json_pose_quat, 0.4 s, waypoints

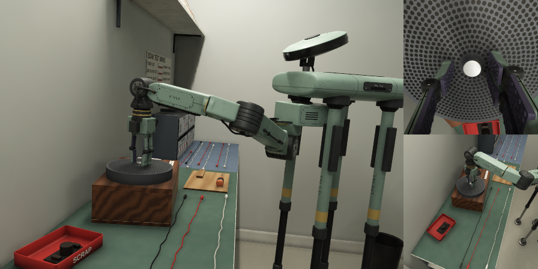R 794 64 183, 0 0 -100, -74 67 0, 44. Base. Camera 876 1234 462, -24 -96 -15, -97 24 7
{"arm": {"position": [0.794, 0.064, 0.183], "rotation": [0.001, -0.403, 0.915, -0.002], "gripper": 0.044}, "base": [0.000, 0.000, 0.000]}

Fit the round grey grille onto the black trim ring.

{"arm": {"position": [0.761, 0.100, 0.235], "rotation": [0.002, -0.458, 0.889, -0.002], "gripper": 0.000}}
